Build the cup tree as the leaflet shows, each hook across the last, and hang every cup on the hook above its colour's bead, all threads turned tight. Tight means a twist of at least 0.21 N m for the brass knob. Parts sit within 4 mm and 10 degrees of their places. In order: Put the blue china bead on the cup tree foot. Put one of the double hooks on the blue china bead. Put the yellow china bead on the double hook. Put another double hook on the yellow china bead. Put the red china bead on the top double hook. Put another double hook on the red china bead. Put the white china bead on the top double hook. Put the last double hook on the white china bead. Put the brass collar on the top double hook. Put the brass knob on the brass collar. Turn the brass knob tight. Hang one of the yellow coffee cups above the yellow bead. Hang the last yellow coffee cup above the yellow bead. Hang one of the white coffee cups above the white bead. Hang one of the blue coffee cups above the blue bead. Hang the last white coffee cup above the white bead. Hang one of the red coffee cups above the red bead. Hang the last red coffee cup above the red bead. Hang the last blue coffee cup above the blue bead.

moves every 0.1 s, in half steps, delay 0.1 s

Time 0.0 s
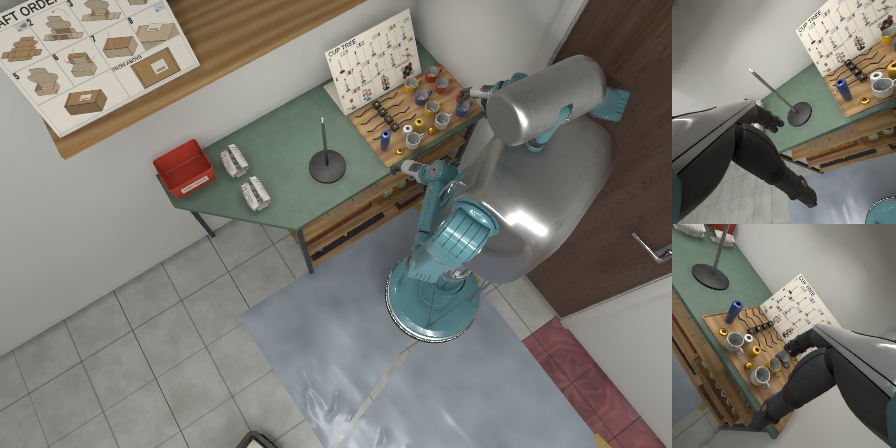C569 R615875506500600500422500563096t515488623i521606624m504606625e688797454 L550865428500600500578500437096t515512623i521394624m504394625e550824341

hold
Rm500498500
Ri498500500m500481499
Ri496500500m500456485
Ri495500500m501445462
Rm502459456
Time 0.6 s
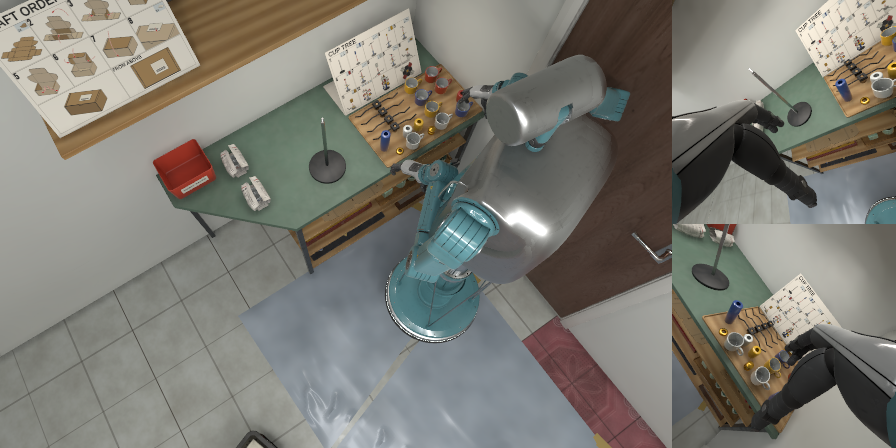C569 R615875506500600500422500563080t515488623i518606624m504561609e688797454 L550865428500600500578500437096t515512623i521394624m504394625e550824341

Ri498500500m502482469
Rm501496487
Rm500499494
Ri499499500m500500495
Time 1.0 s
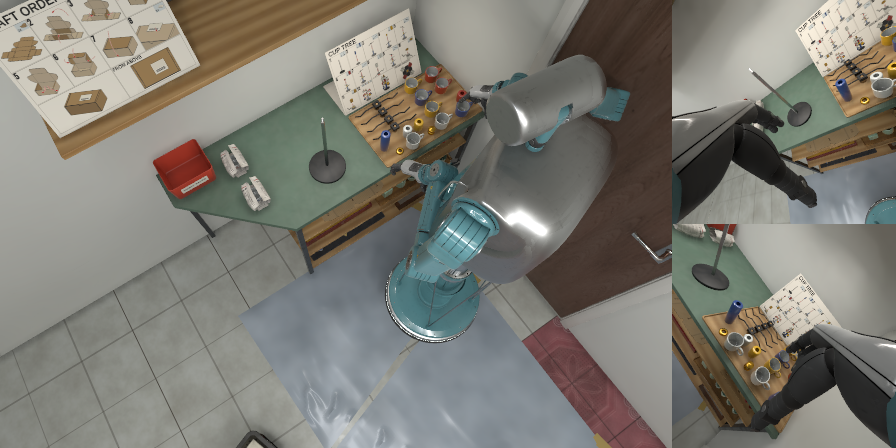C569 R615875506500600500422500563072t515488623i516605624m506544578e688797454 L550865428500600500578500437096t515512623i521394624m504394625e550824341

R499492498500502500500t500506501i499494501 L494500492501500497500
R498482494500504500500t500511501i500489501 L485502478499500491500
R497472478500510500500t500512501i500486501 L471506457497502485500
R493464461500514500500t500513500i500487500 L456510438497502481500
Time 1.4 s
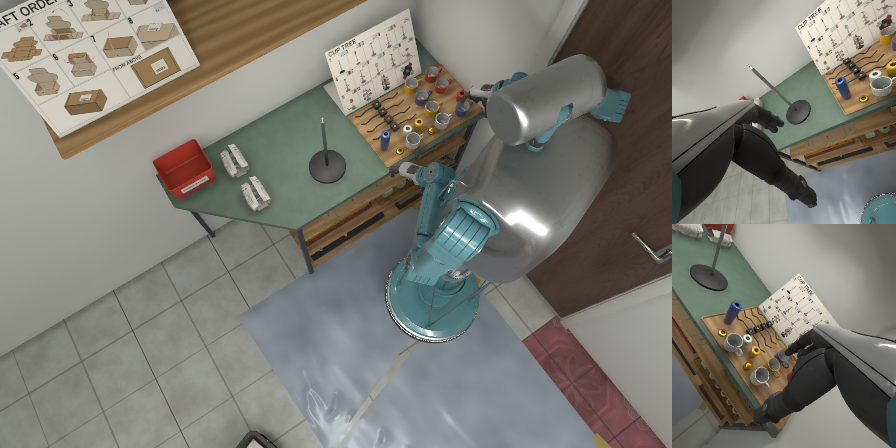C569 R614872505500600500424500565056t515498624i515594625m506544574e689798451 L547866424506600499577495437096t515512623i521394624m504394625e547824336

R491462443500512500500t500512500i500487500 L443516423496502476500
R492466431500504500500t500513500i500495500 L438520414498502475500e442474411
R495474431500494500500t500506500i500494500 L434522412498502475500e439466409
R496480440500486500500t500504500 L434522412497500478500e444458413
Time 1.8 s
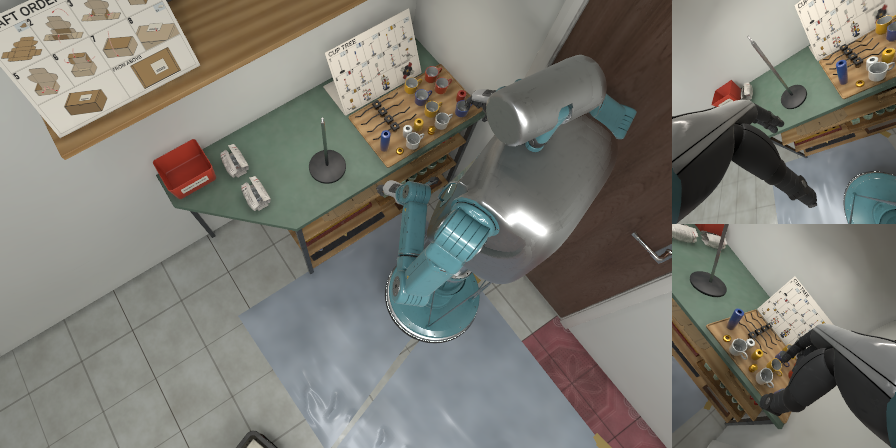C569 R613865491500600500427500568037t515512624i515583625m506544574e691799439 L535869406523597497574481436096t515512623i521394624m504394625e536819318

R496486455500486500500t500503500i500495500 L438524412497500481500
R498488468500492500500t500512499i501487499m500500497 L440526410498502482500
R497492481t500501500i500499500m500499500 L445526407499500491500
Ri500504500m500500501 L451522403499498503500
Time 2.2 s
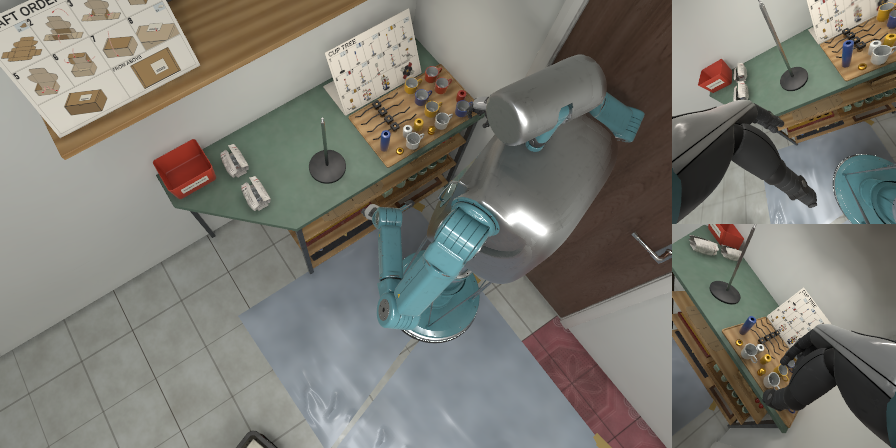C569 R612862484500600500422500563025t515519624i516573625m506544573e694797436 L523874387534594496571471436096t515512623i521394624m504394625e528808301

L462518398501498516500
Ri500503500 L468510396502498525500
L473504393503498529500
L473502393504498531500
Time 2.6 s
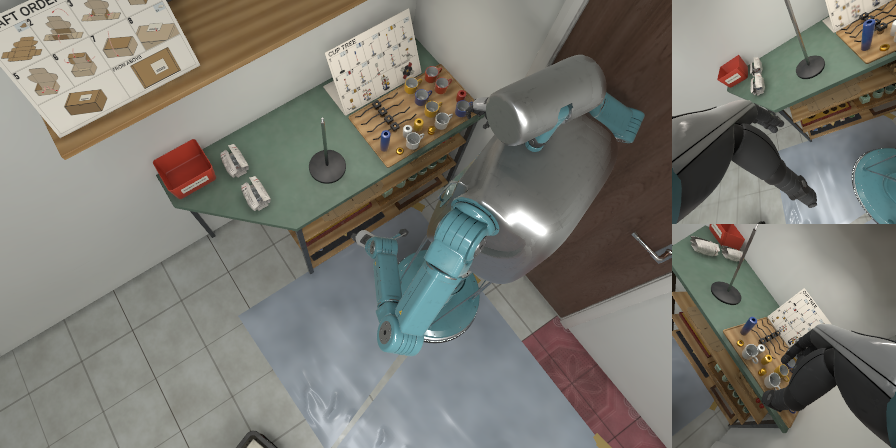C569 R612862484500600500422500563033t515514624i515580625m506544574e694797436 L515877365519598497576484437096t515512623i521394624m504394625e530795284

R500500500 L475506394503498529500
L477516397503498527500e536450449
L480530412501498519500
L484544434
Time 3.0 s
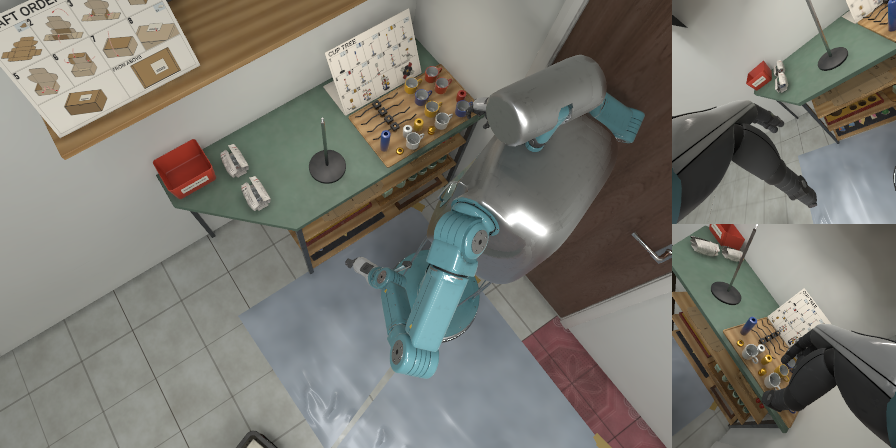C569 R612862484500600500422500563033t515514624i515580625m506544574e694797436 L510880345501600500578499437096t515512623i521394624m504394625e536785273

L489548459499500503500
R500500500 L495542482
L498526494
L500510500
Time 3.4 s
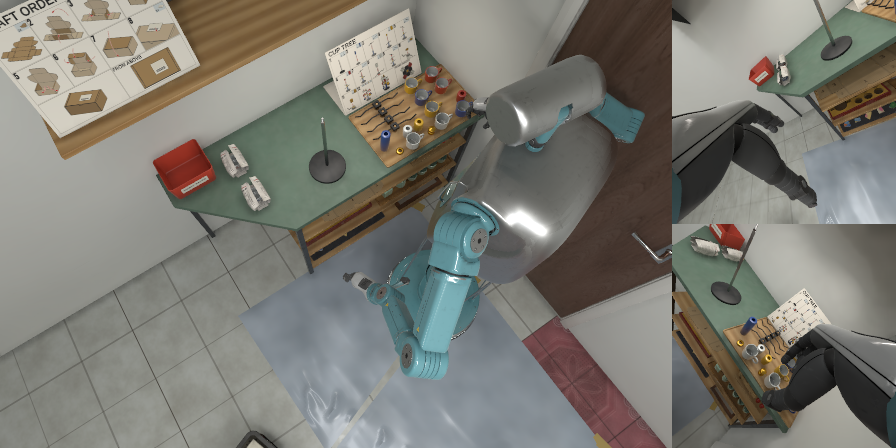C569 R612862484500600500422500563033t515514624i515580625m506544574e694797436 L508888339500600500578500437096t515512623i521394624m504394625e541789274

L500502500
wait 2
B501500501
B508497505
B521493513
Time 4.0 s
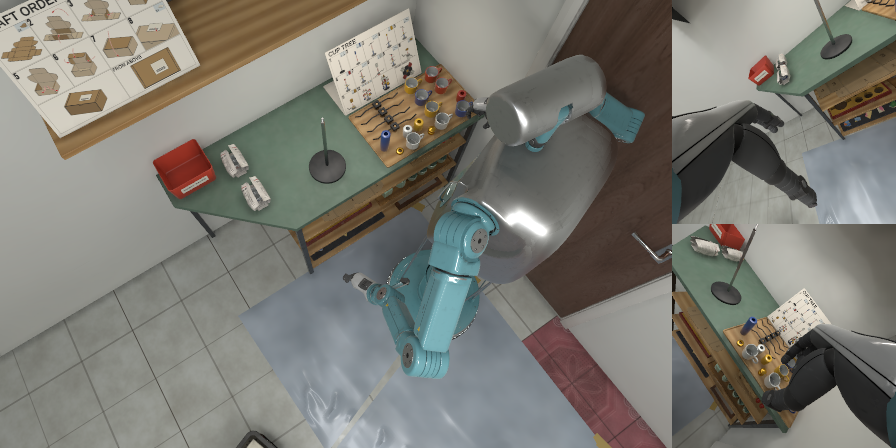C569 R612862484500600500422500563033t515514624i515580625m506544574e693797438 L508889339500600500578500438096t515512623i521394624m504394625e541789275

B535489521
B546485528
B554483533
B557482535
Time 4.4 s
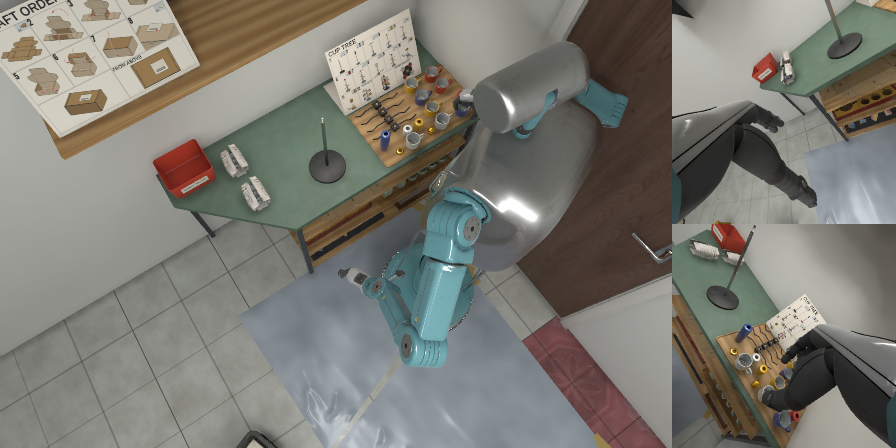C569 R595862499500600500418500557033t515514624i515580625m506544574e677797461 L502888347500600500582500443096t515512623i521394624m504394625e539789287

B556483534
B550485531
B542487527
R502498496500498500500 B531490520
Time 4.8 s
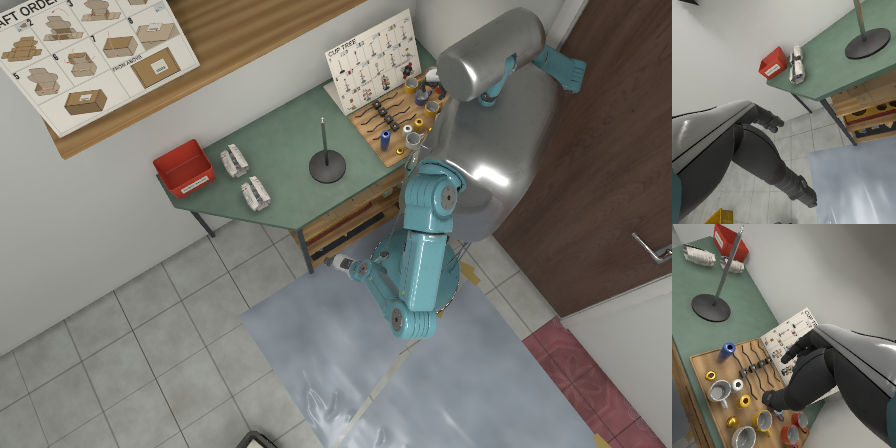C569 R569862518500600500413500549033t515514624i515580625m506544574e655797487 L491889358500600500588500452096t515512623i521394624m504394625e534789300

B517494511
R505498497
hold
hold
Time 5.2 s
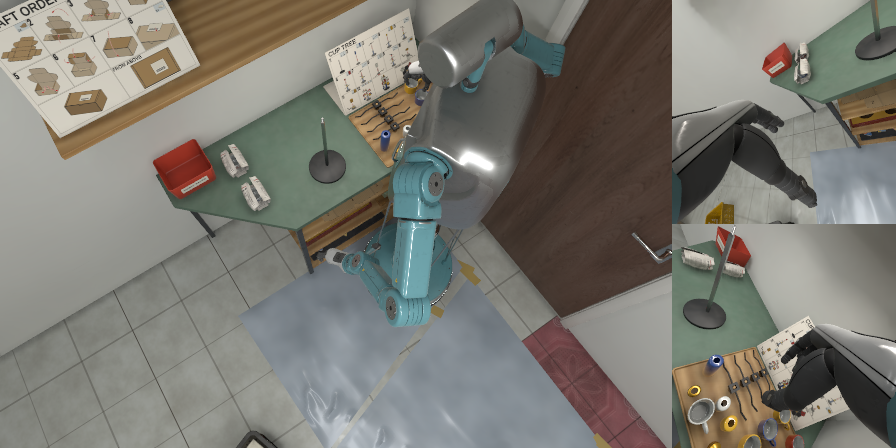C569 R561862523500600500411500545033t515514624i515580625m506544574e651797493 L488889360500600500589500454096t515512623i521394624m504394625e533789303

hold
hold
hold
hold
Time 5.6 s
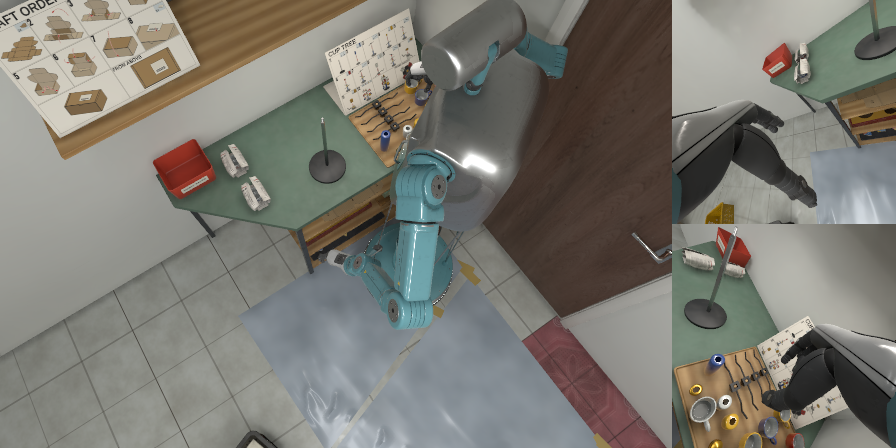C569 R561862523500600500411500546033t515514624i515580625m506544574e651797492 L488889360500600500589500454096t515512623i521394624m504394625e534789303

hold
hold
hold
hold
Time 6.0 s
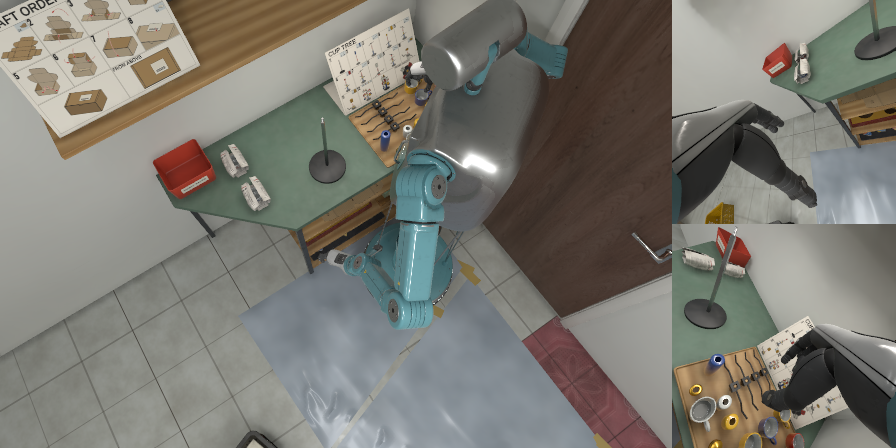C569 R562862522500600500411500546033t515514624i515580625m506544574e651797492 L488889360500600500589500454096t515512623i521394624m504394625e534789303

R500504500 L500504500
R502512499e499514498 L502514499e514518503
R500524500e501526497 L500524500e521532503
R500534500e502538499 L500534500e523542502
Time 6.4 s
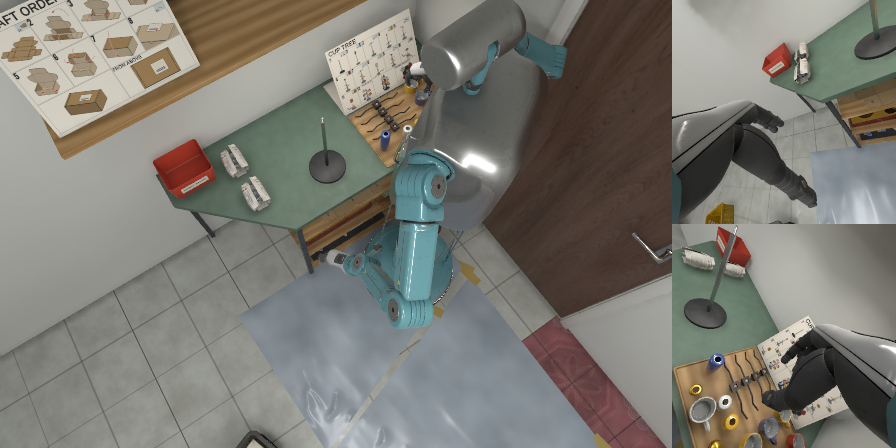C569 R562864522500600500411500546033t515514624i515580625m506544574e651799492 L489891360500600500589500454096t515512623i521394624m504394625e536793303

R500542500e499544498 L498540501e519548504
R500550500e498546497 L500550500e519556507
R500554500e496548498 L500554500e519558511
R500550500e499546498 L500550500e514552507
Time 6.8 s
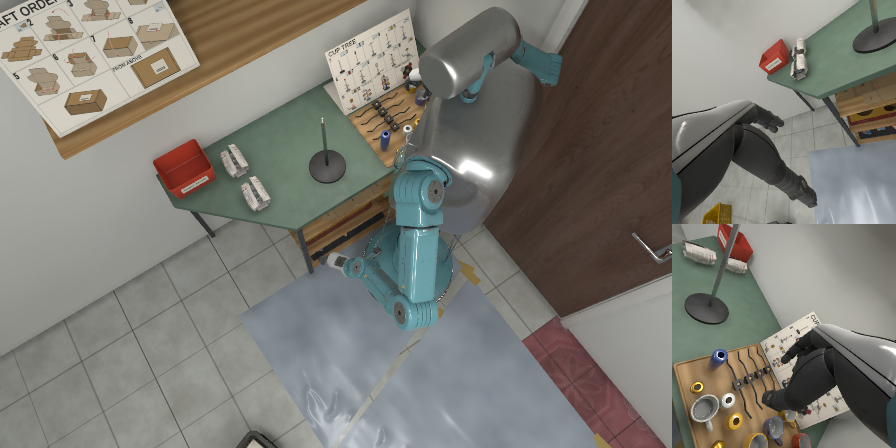C569 R562874522500600500411500545033t515514624i515580625m506544574e650809492 L488900360500600500589500454096t515512623i521394624m504394625e540804305

R500544500e499544498 L500544500e509548503
R500542500e499542498 L500542500e508544502
R500544500e499542498 L500544500e509546503
R500542500e500542500 L502542499e508544502
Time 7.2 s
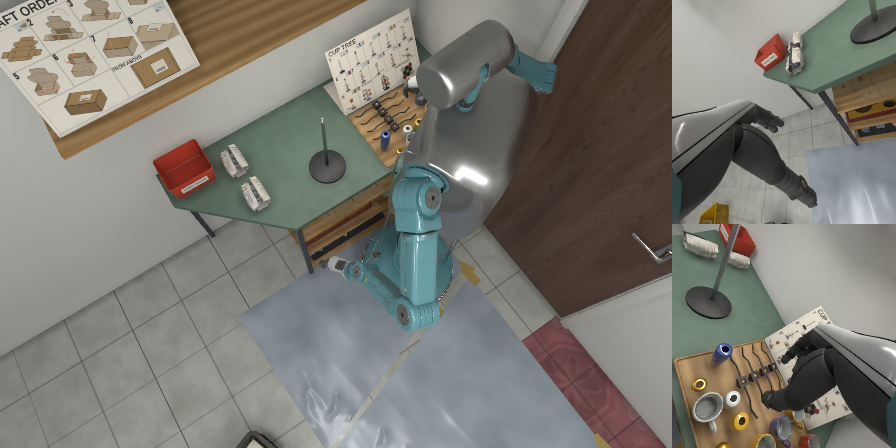C569 R561883522500600500411500546033t515514624i515580625m506544574e650818491 L488910360500600500589500454096t515512623i521394624m504394625e542814305

R500542500e500542500 L500542500e508546502
R500544500e500542500 L500544500e508546504
R500542500e499542498 L500542500e508544504
R500540500e499540498 L500540500e507542503
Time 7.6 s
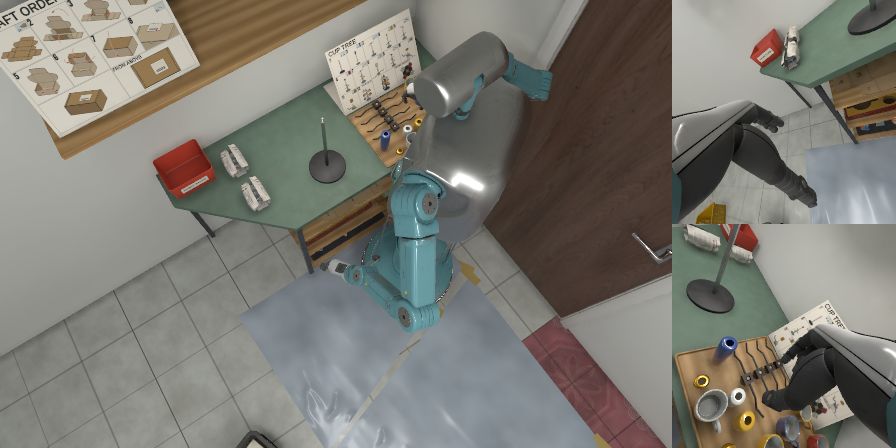C569 R561892522500600500411500546033t515514624i515580625m506544574e650827491 L488919360500600500589500454096t515512623i521394624m504394625e543823306

R500538500e500538500 L501538502e506542501
R500540500e500540500 L500540500e507542503
R500542500e499540498 L500542500e507544503
R500542500e499540498 L500542500e508544504
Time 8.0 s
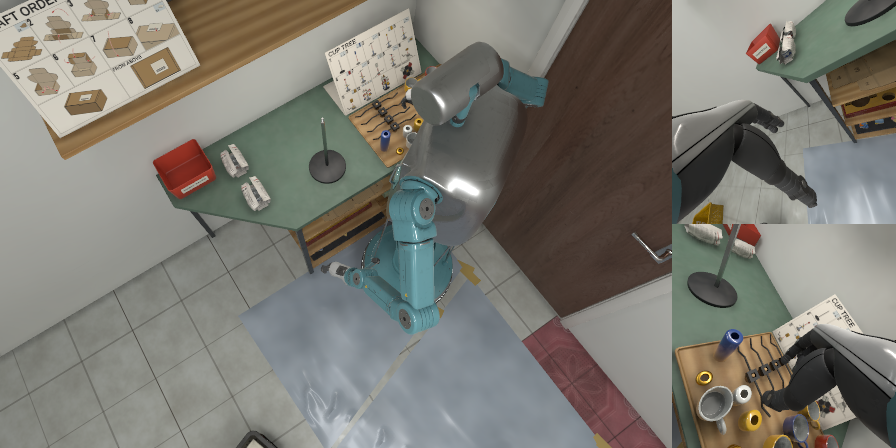C569 R561901522500600500411500546033t515514624i515580625m506544574e650835491 L488927360500600500589500454096t515512623i521394624m504394625e545832307

R500542500e500540500 L500542500e508544504
R500542500e500540500 L500542500e507544503
R500540500e500540500 L500542500e507544503
R500542500e499542498 L500542500e508544504
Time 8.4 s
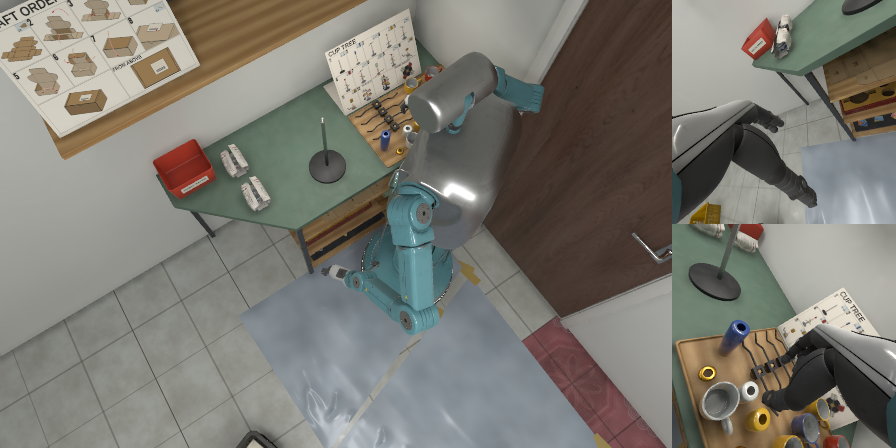C569 R562910522500600500411500546033t515514624i515580625m506544574e650843491 L488936360500600500589500454096t515512623i521394624m504394625e546841308

R500544500e499542498 L500544500e509546506
R500540500e499540498 L500540500e509544503
R500530500e503536501 L500530500e509538499
R500520500e502526499 L500518500e510526501
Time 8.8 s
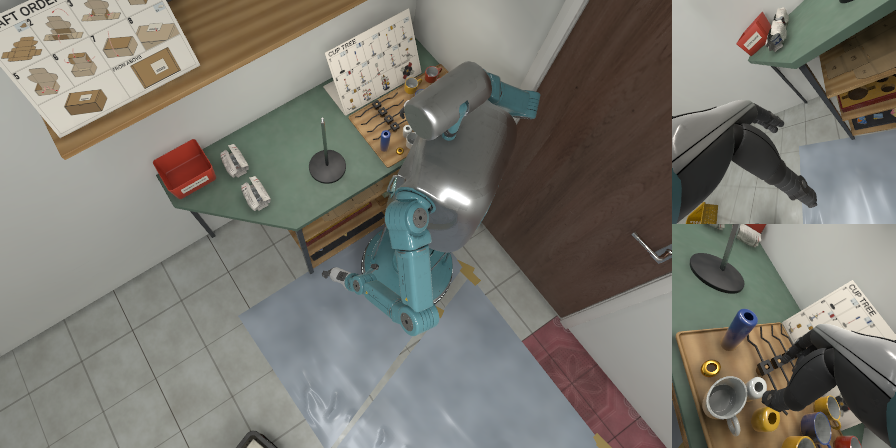C569 R562918522500600500411500546033t515514624i515580625m506544574e650852491 L488945360500600500589500454096t515512623i521394624m504394625e548850308

L500510500e509514503
hold
L500502500
hold
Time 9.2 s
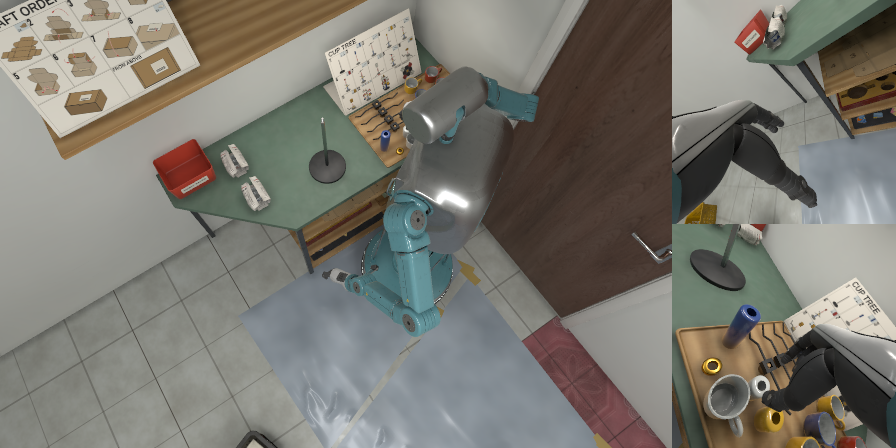C569 R562920522500600500411500546033t515514624i515580625m506544574e650853491 L488946360500600500589500454096t515512623i521394624m504394625e549852308

hold
R497492499494498502500
R491482497488494503500
R476476492480490506500
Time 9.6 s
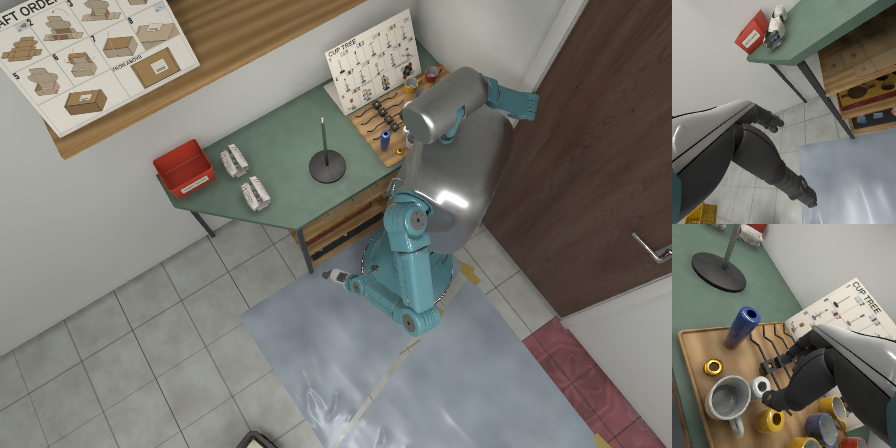C569 R561918522499600496410501544033t515514624i515580625m506544574e650851494 L488946360500600500589500454096t515512623i521394624m504394625e549852309

R461474485475488510500
R450474483469486511500
R443476480467484512500
R441482477465482512500
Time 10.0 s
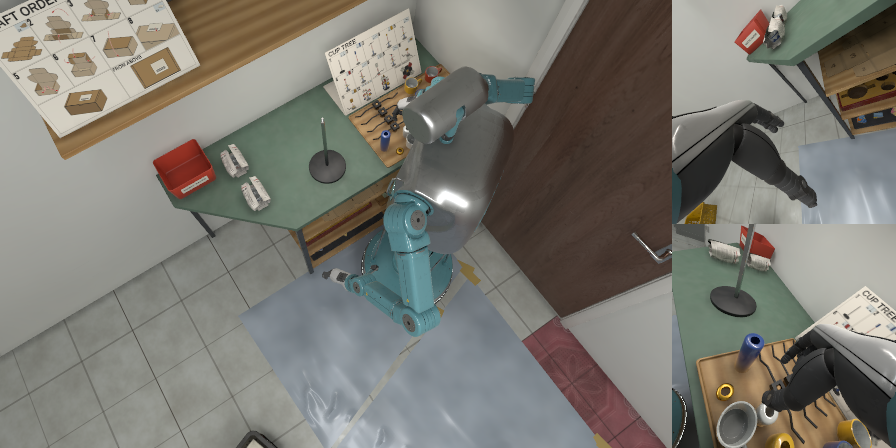C569 R551913518493597475406502534033t515514624i515580625m506544574e646848510 L488946360500600500589500454096t515512623i521394624m504394625e549852309

R439486474466484513500
R441494473469486511500
R448504472473488511500
R465514480481492508500
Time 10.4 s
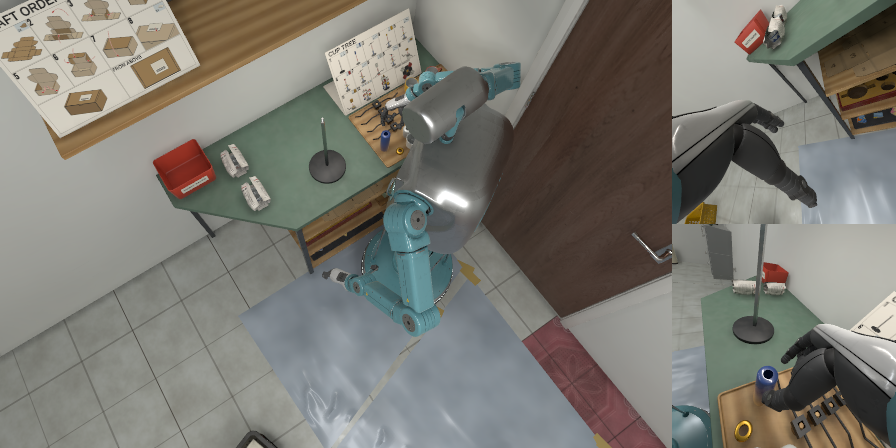C569 R539911511490588454403501523033t515514624i515580625m506544574e636848521 L488946360500600500589500454096t515512623i521394624m504394625e549852309

R482518488487494506500
R492512496492498503500
R497504499
R500502500500500500500
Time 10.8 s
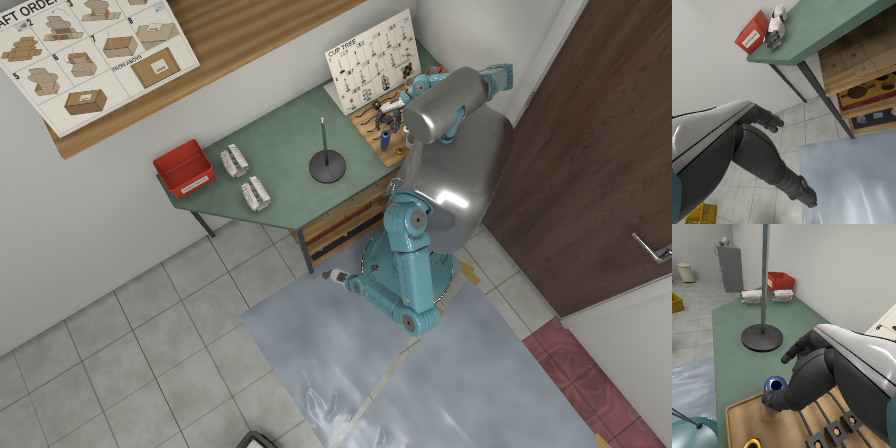C569 R536913509489585448402500521033t515514624i515580625m506544574e633851521 L488946360500600500589500454096t515512623i521394624m504394625e549852309

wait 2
R500512500
R503524501
R501534502500498500500
R501540502
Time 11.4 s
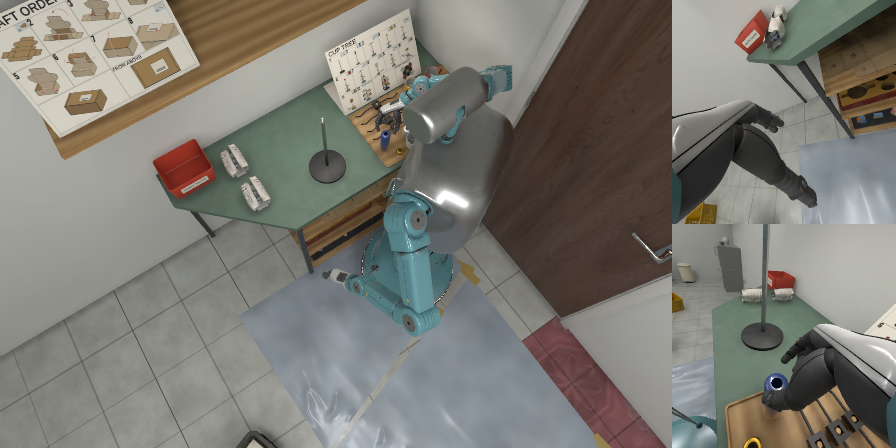C569 R536917510489585448402500521033t515514624i515580625m506544574e632853520 L488946360500600500589500454096t515512623i521394624m504394625e549852309

R500536500
R500528500
R500516500
hold
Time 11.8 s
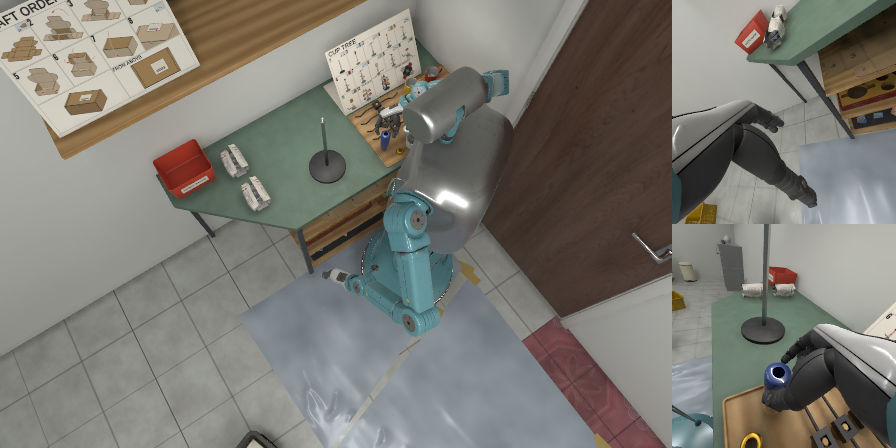C569 R536923510489585448402500520033t515514624i515580625m506544574e630856518 L488946360500600500589500454096t515512623i521394624m504394625e549852309

hold
Rt500503500i500498500
Rt500506500i500495500
hold
Rt500505500i500496500
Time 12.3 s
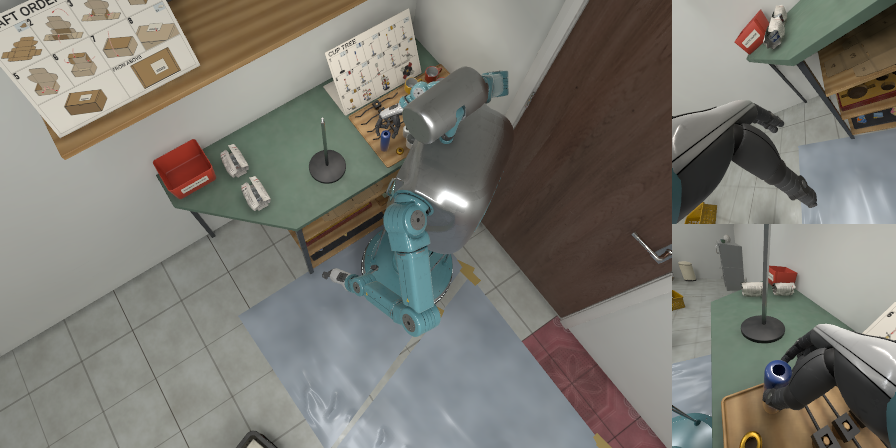C569 R536924510489585448402500520026t515518624i515576625m506544574e630856518 L488946360500600500589500454096t515512623i521394624m504394625e549852309

Rt500504500i500495500
Rt500504500
Rt500504500i500501500
Rt500503499i500496499m500500499
Rt500508498i501491498m500500497
Rt500512497i501486497
Rm500500497
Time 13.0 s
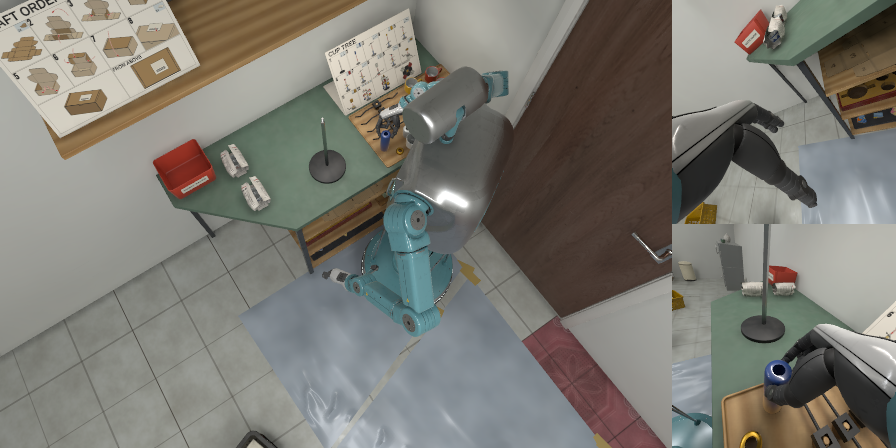C569 R536924510489585448402500520021t515522624i515573625m506544572e630856518 L488946360500600500589500454096t515512623i521394624m504394625e549852309

Rt501512498m500500497
Rm500500497
Rm500500497
Rm500500497
hold
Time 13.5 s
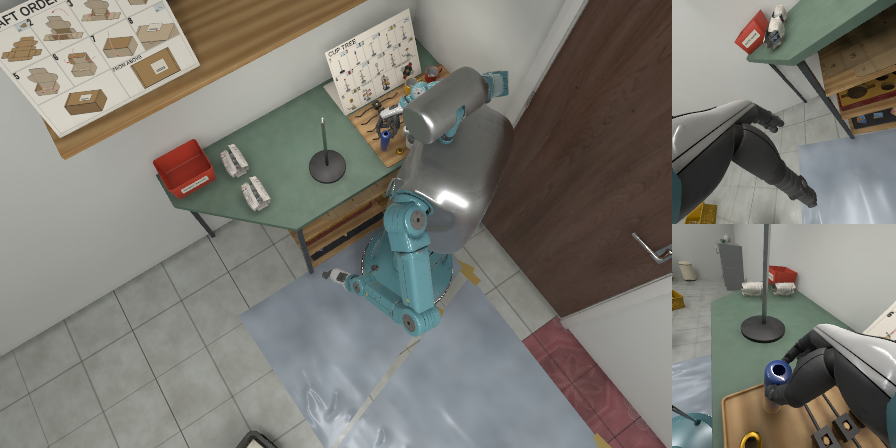C569 R536924510489585448402500520020t515523624i515572625m506544567e630856518 L488946360500600500589500454096t515512623i521394624m504394625e549852309

R500492500m500500497
R500476500
R497456499497500499500m500500497
R493438500492502496500
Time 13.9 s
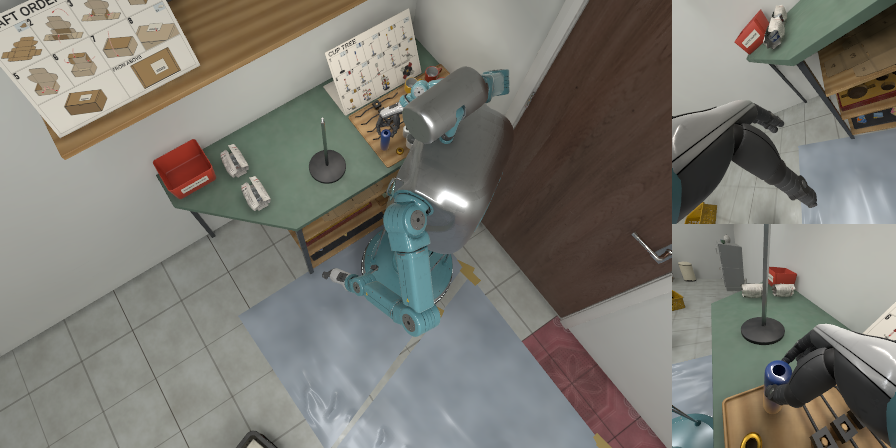C569 R536919510489585448402500520021t515522624i515572625m506544564e631854520 L488946360500600500589500454096t515512623i521394624m504394625e549852309

R480422499486502493500
R464410497482502491500
R453406495483504490500
R448406494483506490500
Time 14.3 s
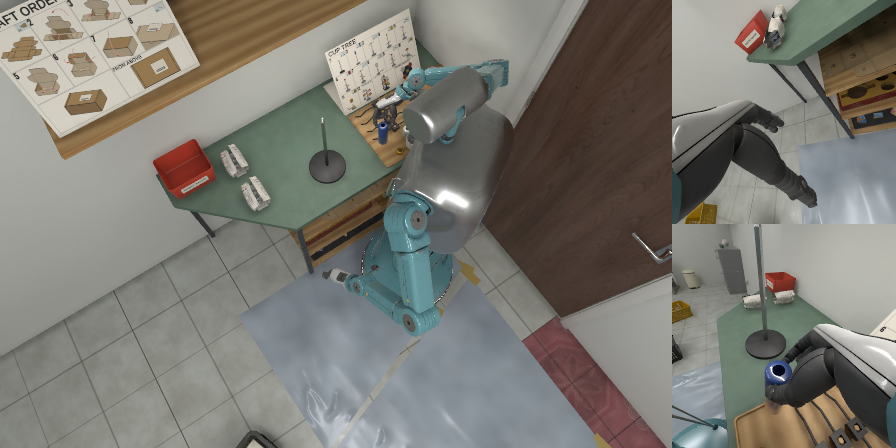C569 R530901509494579439403509522021t515522624i515572625m506544563e627849527 L488946360500600500589500454096t515512623i521394624m504394625e549852309

R448406494485506488500
R449404493486508490500
R448404491491510494500
R449406489496514493500
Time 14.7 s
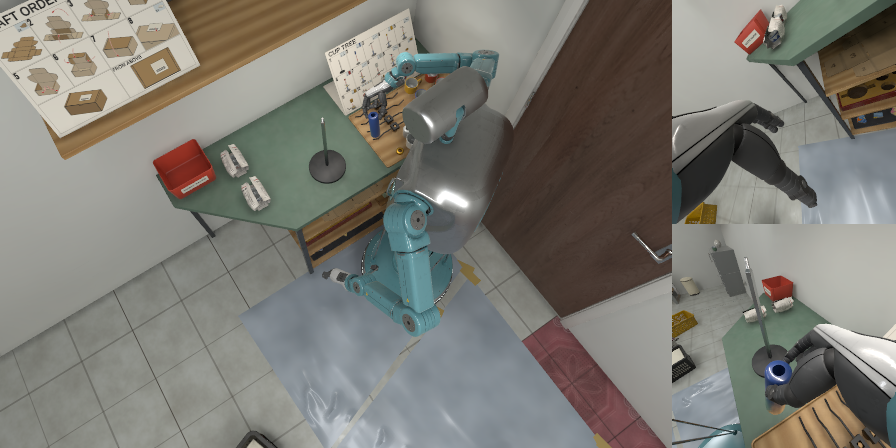C569 R519881507495574433405518526021t515522624i515572625m506544563e617847534 L488946360500600500589500454096t515512623i521394624m504394625e549852309

R448406487499516496500m500501499
R447406485503518498500
R444408482506518501500
R444410477508518502500
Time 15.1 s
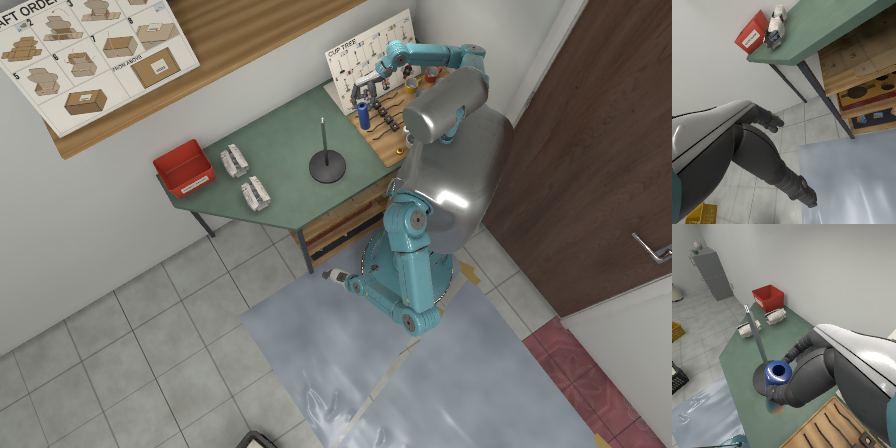C569 R508862504489575435409519538021t515522624i515572625m506545562e603847539 L488946360500600500589500454096t515512623i521394624m504394625e549852309

R441412473509518503500
R437414470511518505500
R436416469511518505500
R434418467511518505500
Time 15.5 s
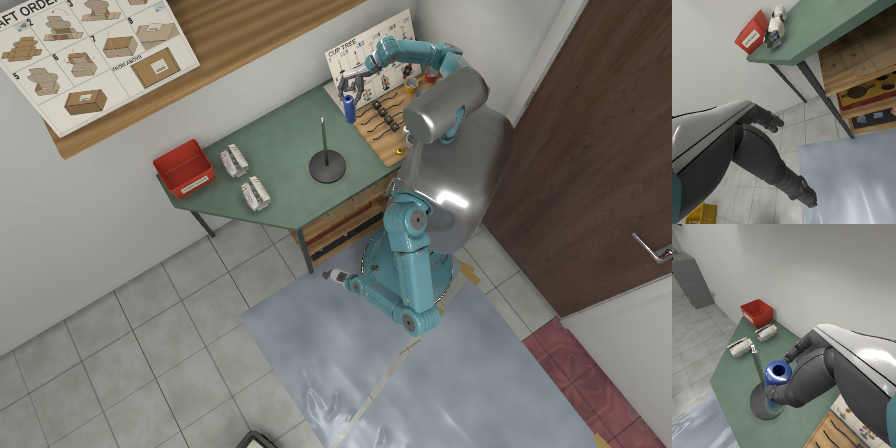C569 R495845498479580443415514550021t515522624i515572625m506545562e580845540 L488946360500600500589500454096t515512623i521394624m504394625e549852309

R433422465513516505500
R433428465513516505500
R439440466512518507500
R448458470512518507500
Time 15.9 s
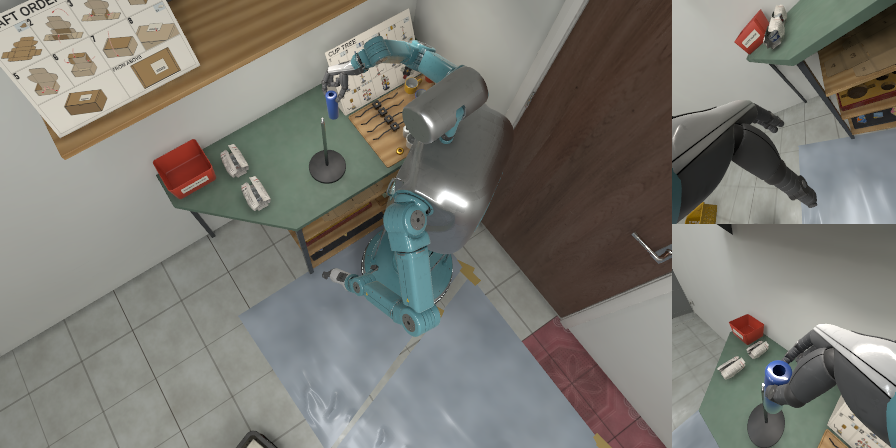C569 R481831491470583454421506561021t515522624i515572625m506545562e556838535 L488946360500600500589500454096t515512623i521394624m504394625e549852309

R461480478511514505500
R477502487508508504500
R489510495
hold
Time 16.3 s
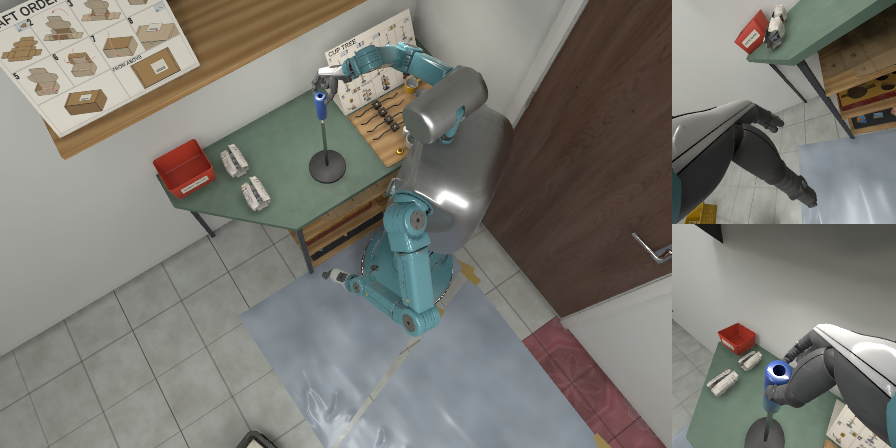C569 R475830488465585461426500567021t515522624i515572625m506545562e550836531 L488946360500600500589500454096t515512623i521394624m504394625e549852309

hold
hold
R501510497
R503520498497500499500
